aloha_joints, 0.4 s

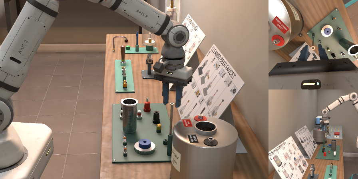R joints -22 26 97 0 56 -42, 561 206 1008, 1 0 -100, -91 42 -1, 32. Torso joints 489. Camera 546 -947 1556, -8 91 -40, 100 10 1
[-0.392, 0.454, 1.697, -0.005, 0.984, -0.741, 0.29, 0.489]

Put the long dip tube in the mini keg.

[-0.391, 0.454, 1.697, -0.005, 0.985, -0.741, 0.07, 0.489]
